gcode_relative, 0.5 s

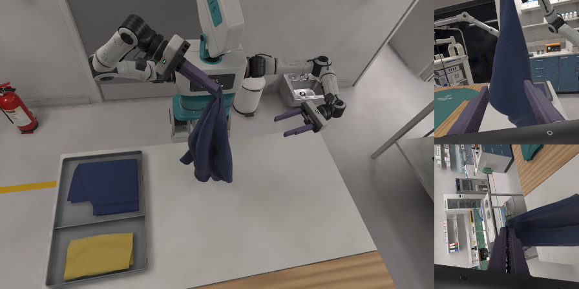R 475 -88 649, 43 79 -44, -32 -33 -89, 3. L 458 217 403, 19 -98 -8, -98 -19 1, 67. Base. Camera 1019 -243 1194, -53 20 -83, 19 98 11

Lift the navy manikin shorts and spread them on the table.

T1 G91 G1 X-9.2 Y-3.6 Z3.9 A1.4 B-4.2 C17.9 S0.0
T2 G91 G1 X13.4 Y0.7 Z27.6 A-1.2 B-0.3 C-7.2 S68.1
